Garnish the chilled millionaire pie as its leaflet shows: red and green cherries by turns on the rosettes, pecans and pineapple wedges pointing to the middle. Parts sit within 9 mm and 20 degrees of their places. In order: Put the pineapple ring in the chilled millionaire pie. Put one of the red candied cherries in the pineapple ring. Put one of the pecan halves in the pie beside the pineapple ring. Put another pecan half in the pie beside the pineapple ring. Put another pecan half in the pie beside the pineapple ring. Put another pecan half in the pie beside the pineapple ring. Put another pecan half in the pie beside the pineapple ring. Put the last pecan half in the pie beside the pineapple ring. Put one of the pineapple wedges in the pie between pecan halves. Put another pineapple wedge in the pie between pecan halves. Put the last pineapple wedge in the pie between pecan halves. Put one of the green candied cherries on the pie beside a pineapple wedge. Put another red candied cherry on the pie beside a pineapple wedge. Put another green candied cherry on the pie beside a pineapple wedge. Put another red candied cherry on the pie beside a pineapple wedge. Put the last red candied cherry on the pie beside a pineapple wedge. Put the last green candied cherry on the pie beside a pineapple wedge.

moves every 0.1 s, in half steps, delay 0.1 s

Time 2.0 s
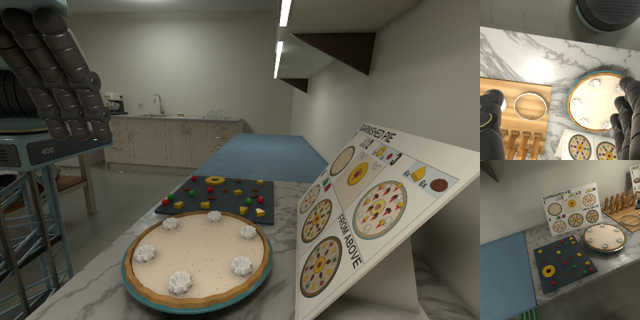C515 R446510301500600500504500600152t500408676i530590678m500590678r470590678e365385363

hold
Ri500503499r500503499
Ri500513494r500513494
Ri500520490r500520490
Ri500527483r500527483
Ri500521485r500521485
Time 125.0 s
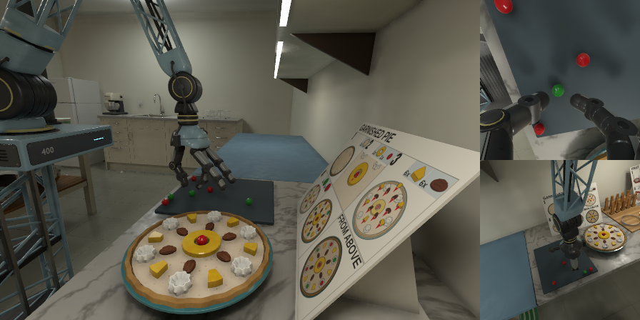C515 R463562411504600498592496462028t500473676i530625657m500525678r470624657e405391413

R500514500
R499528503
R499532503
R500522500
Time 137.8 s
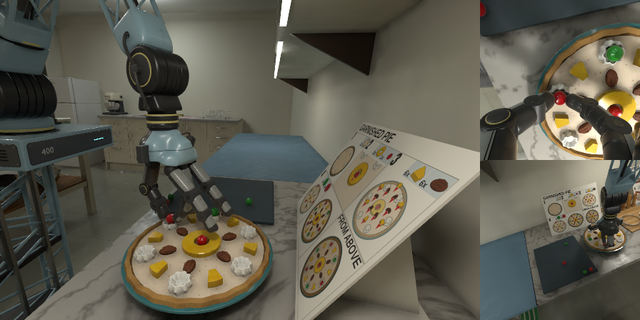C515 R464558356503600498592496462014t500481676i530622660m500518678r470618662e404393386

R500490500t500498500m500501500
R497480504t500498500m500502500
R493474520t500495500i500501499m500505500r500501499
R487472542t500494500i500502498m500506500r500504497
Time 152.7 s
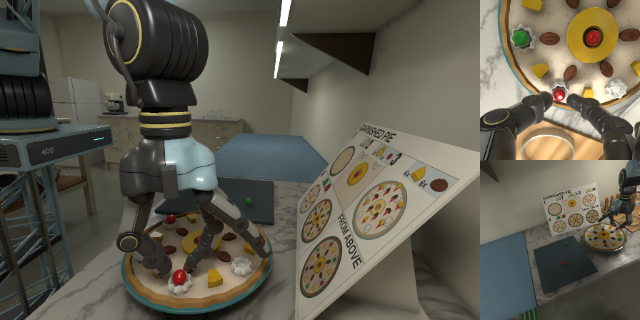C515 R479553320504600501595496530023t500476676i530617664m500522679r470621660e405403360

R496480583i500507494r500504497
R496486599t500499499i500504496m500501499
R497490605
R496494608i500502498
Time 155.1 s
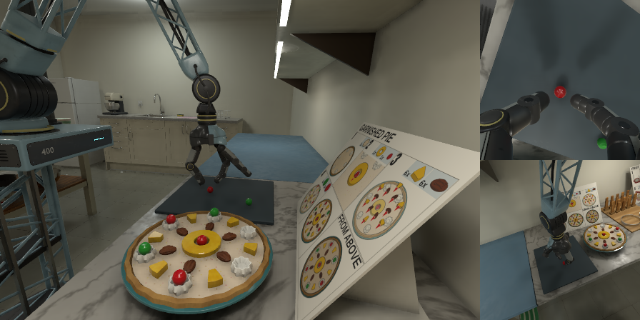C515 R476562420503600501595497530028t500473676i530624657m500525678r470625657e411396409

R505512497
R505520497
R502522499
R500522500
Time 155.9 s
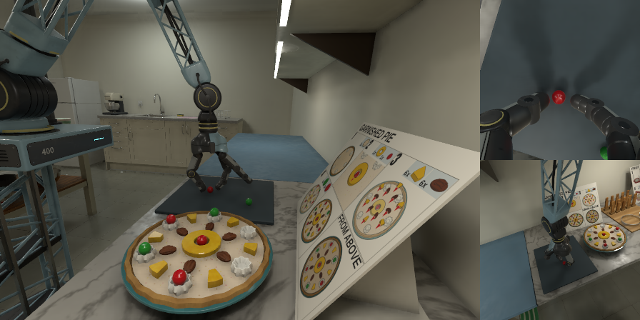C515 R477568420503600501595497530028t500473676i530624657m500525678r470625657e416399409

hold
Rt500503500m500497500
Rt500504500m500496500
Rt500504500m500496500
Rt500504500m500496500
Rt500504500m500496500
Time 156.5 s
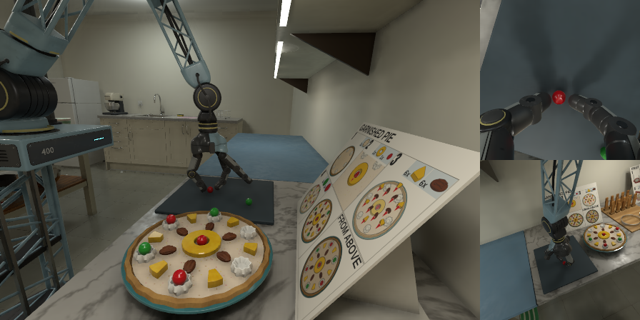C515 R477568420503600501595497530021t500477676i530624657m500521678r470625657e416399409

Rt500504500m500496500
Rt500504500m500496500
Rt500504500m500496500
Rt500501500m500499500
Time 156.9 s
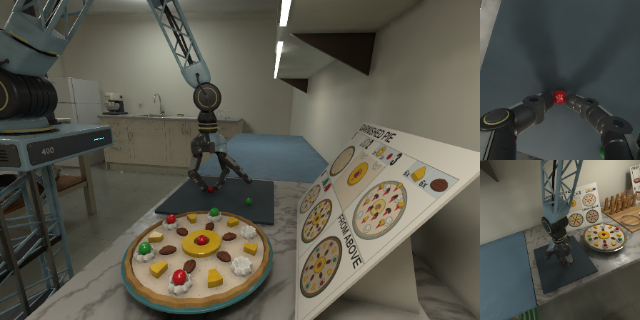C515 R477568420503600501595497530013t500480676i530624657m500517678r470625657e416399409

Ri500497503m500498499r500498501
R500494500r500498502
R500484500i500496504r500498502
R502468492500498500500t500502499i500496503r500496503
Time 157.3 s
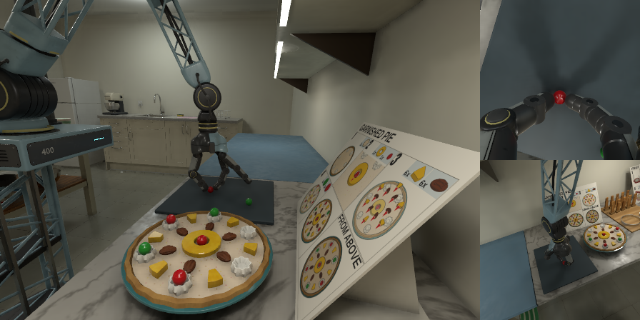C515 R476566420503600501595497530013t500480676i530622659m500517678r470623659e415398409

R509456479500494500500r500498502
R518450455500486500500
R530452431500480500500i500499501r500498501
R538460412501478502500t500501500r500499500
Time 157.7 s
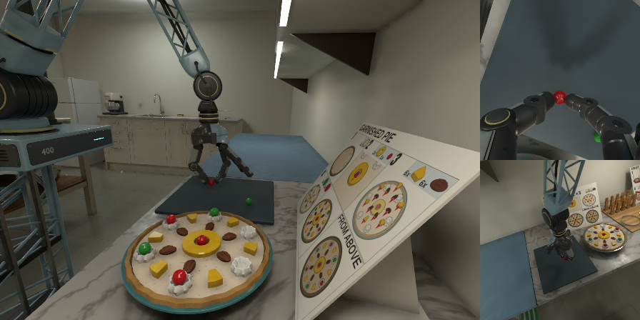C515 R479558413504600501593496537013t500481676i530618662m500517678r470621660e409394402

R541470401501476502500
R543480398500474500500
R544486395500474500500
R544490395500476500500
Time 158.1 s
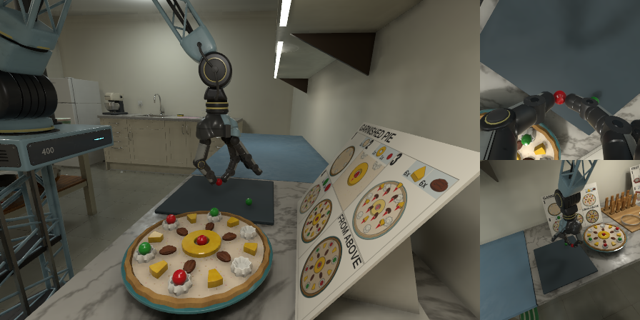C515 R488552392503600502584497554013t500481676i530618663m500517678r470615665e410396388

R545494392500476500500r500506495
R543500393500476500500
R546504394500474500500
R543508400499476498500
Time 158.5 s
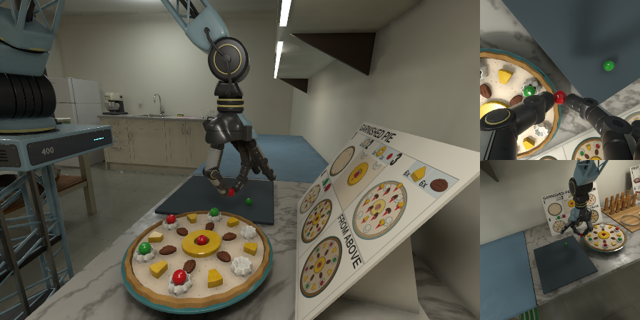C515 R499551367502600503571497570013t500481676i530618663m500517678r470617664e414403375

R539512409499478498500
R531516428499484498500
R523516448499488498500
R513512470
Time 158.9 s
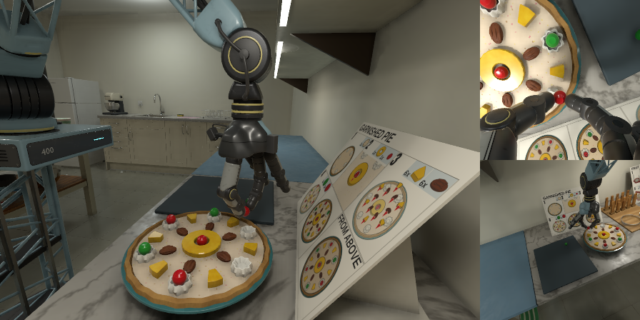C515 R505554352502600503562496578013t500481676i530618663m500517678r470617664e417410364

R505506488
hold
hold
hold
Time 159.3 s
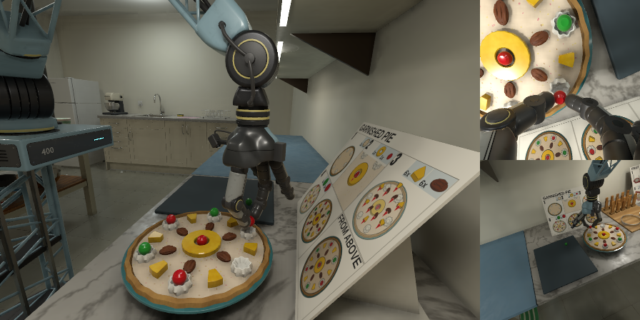C515 R506555349502600503561496579013t500481676i530618663m500517678r470617664e418411364

R498510501
R497518502
R497520502
R498514501
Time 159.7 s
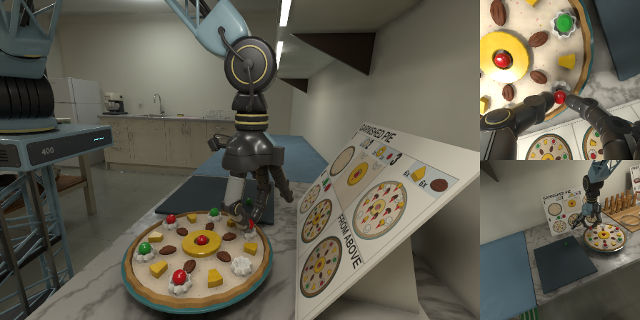C515 R506558350502600503561496579013t500481676i530618663m500517678r470617664e419412363

hold
R500504500
hold
hold
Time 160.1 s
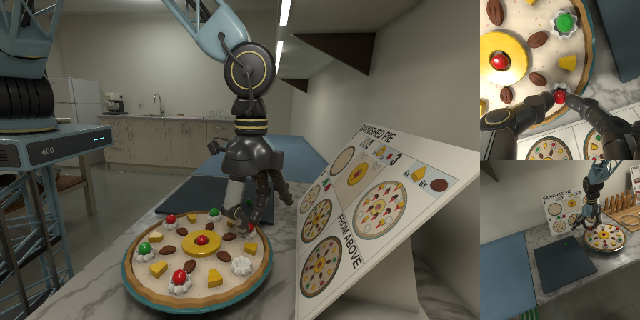C515 R506559350502600503561496579013t500481676i530618663m500517678r470617664e419412363

R500498500r500503498
R500496500t500501500m500499500r500501499
Rt500499500m500501500r500499500
R500496500r500499501
R500488500t500498500m500501500r500497502
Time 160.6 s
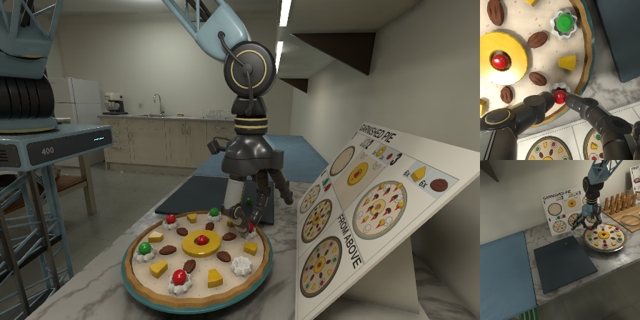C515 R506558350502600503561496579014t500480676i530618663m500518678r470617663e419412363

R499480503m500502500r500497503
R500474521500498500500t500496500i500502498m500504500r500503498
R501474543t500494500i500505496m500506500r500507494
R503478571501496502500i500505495r500507494
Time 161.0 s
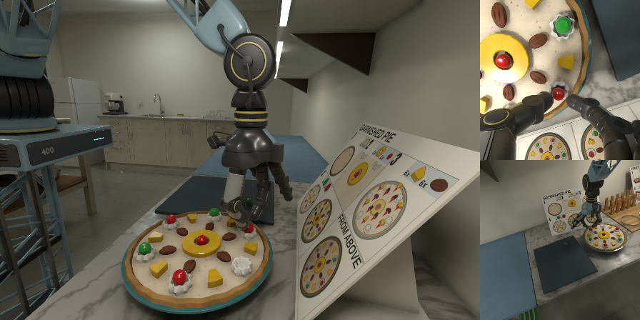C515 R506554352503600503560496580020t500477676i530619662m500521678r470617663e417409366

R504488592501494502500i500504496r500505495
R505498603498494501500i500503498r500504497
R505504607498496501500
R504512610500496500500
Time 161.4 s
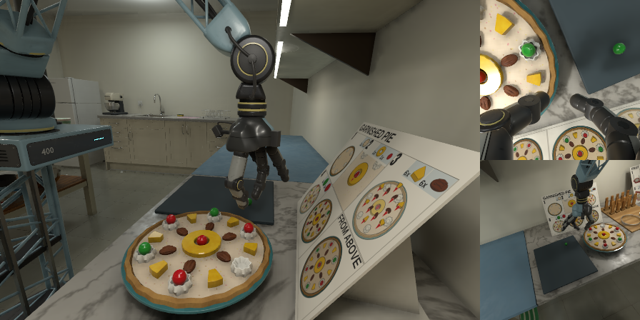C515 R507552372502600502558497582028t500473676i530625657m500524678r470624657e419406376

R504520605502494499500
R502528593500494500500
R502532577500496500500
R504532555502496499500
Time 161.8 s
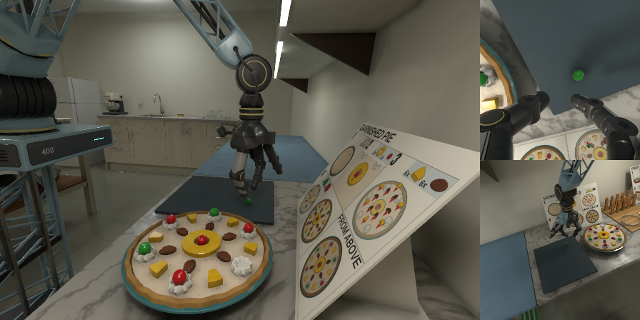C515 R508558395502600502554497584028t500473676i530624657m500524678r470625657e424408385

R503528533
R499518514
R498506505500500500500
R500500500
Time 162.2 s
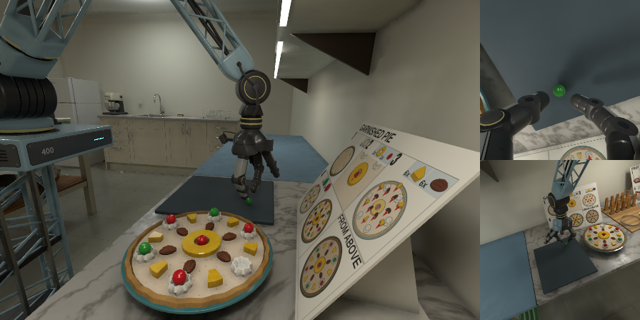C515 R508562399502600503553497584028t500473676i530624657m500524678r470625657e426410386

hold
hold
hold
R499514498
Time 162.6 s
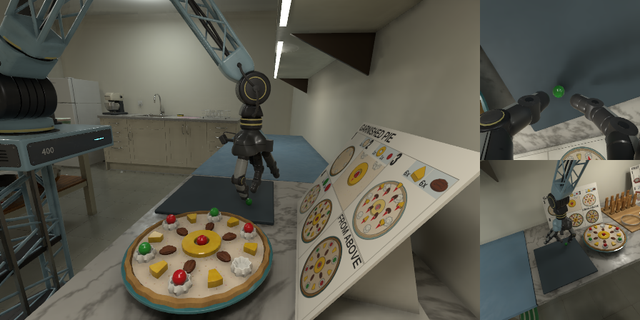C515 R508562399502600503553497584028t500473676i530624657m500524678r470625657e426410386

R501528497
R502530499
R500520500
R498510501
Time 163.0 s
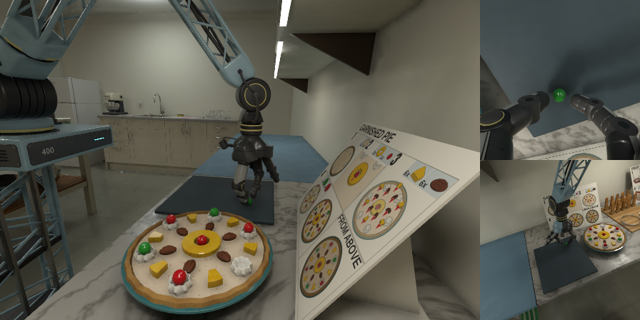C515 R508567399502600503554497584028t500473676i530624657m500524678r470625657e429413386

R500504500
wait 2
Rt500502500m500498500
Rt500506500m500495500
Rm500495500
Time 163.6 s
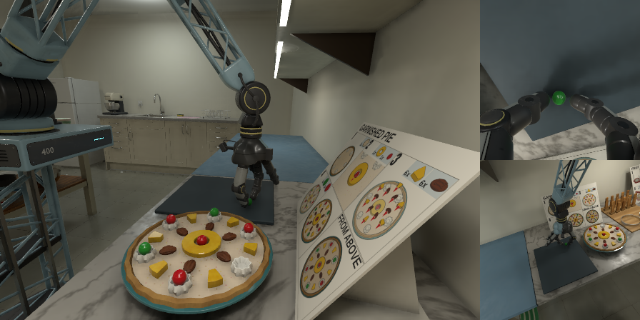C515 R508568399502600503554497584022t500476676i530624657m500522678r470625657e430413386

Rt500506500m500495500
Rt500506500m500495500
Rt500505500m500495500
Rt500502500m500495500
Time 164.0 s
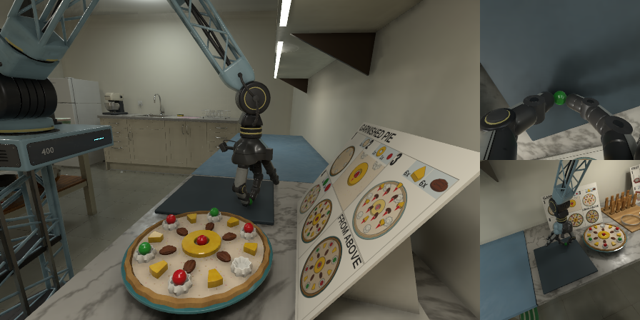C515 R508568399502600503554497584013t500481676i530624657m500518679r470625657e430413386

Rt500501499i500499501m500497499r500499501
R499498498i500498502r500497502
R499490498t500502499i500497502
R499478498m500498499r500497502
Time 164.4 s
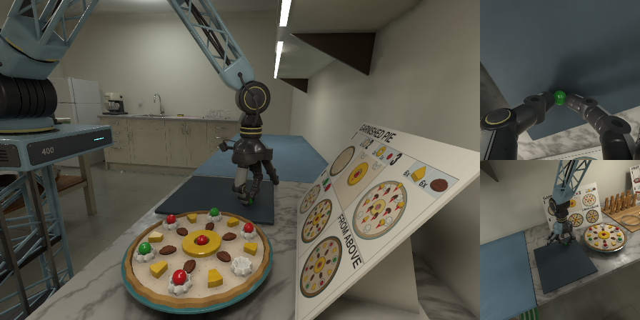C515 R508566399502600503553497584013t500481676i530621660m500517678r470621659e429412386

R499462487i500498501r500497503
R498454469i500497502
R495450443
R494456421
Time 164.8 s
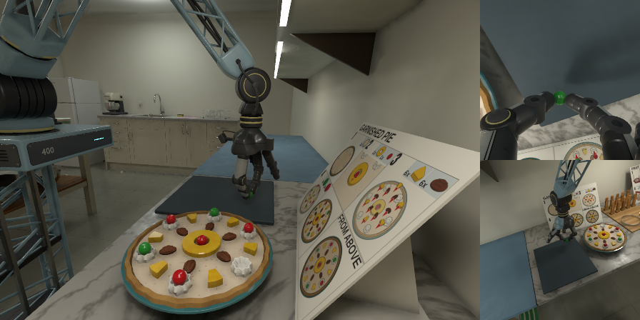C515 R507558392502600502553497584013t500481676i530619661m500517678r470619662e423408383

R493464403i500499501r500500499
R492474392
R491482390r500499500
R490488389
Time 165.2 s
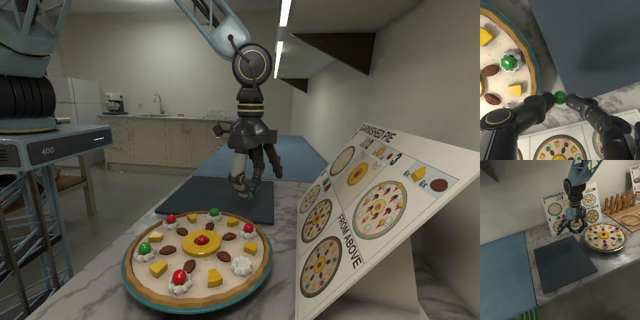C515 R506552371502600503553497585013t500481676i530618662m500517678r470618662e418406373

R492492388
R492496388
R493502389
R491506390
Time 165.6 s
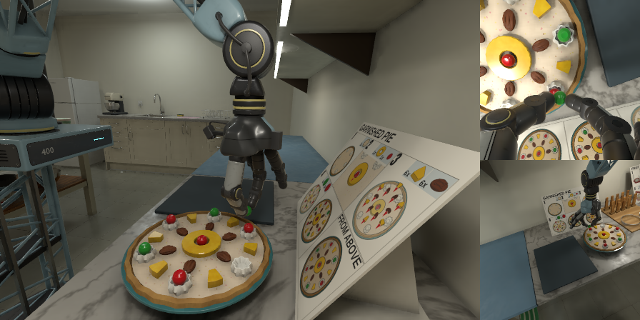C515 R504551347502600503553497585013t500481676i530618662m500517678r470618662e415409362

R492510399
R493514414
R496514436
R496514456
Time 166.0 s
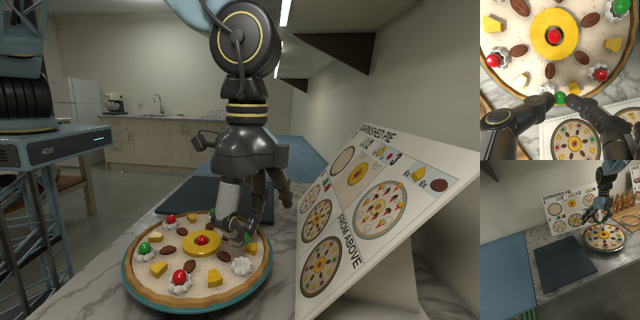C515 R503554328502600503553497584013t500481676i530618662m500517678r470618662e414413353

R499508478
hold
hold
hold
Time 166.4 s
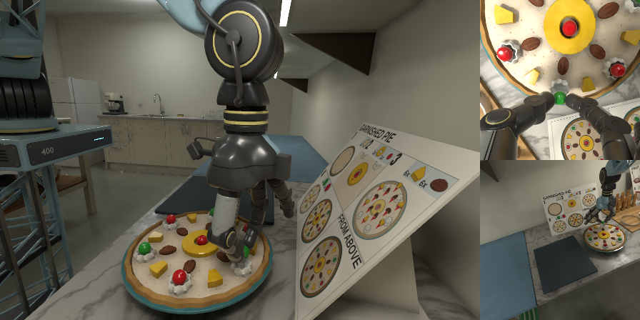C515 R503555325502600503554497584013t500481676i530618662m500517678r470618662e414414352

R498510501
R498520501
R500522500
R500514500
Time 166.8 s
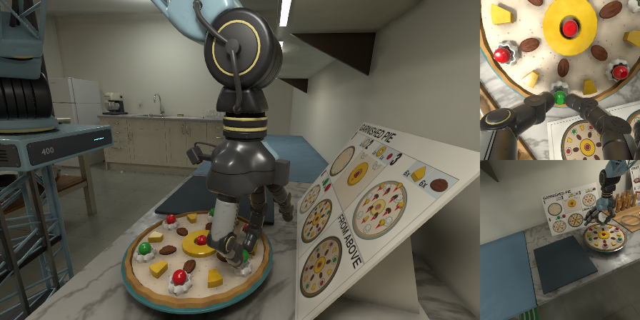C515 R502558325502600503554497584013t500481676i530618662m500517678r470618662e415416351

R500506500
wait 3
Rt500501500m500499500
R500496500t500501500m500499500
Rt500499500m500501500
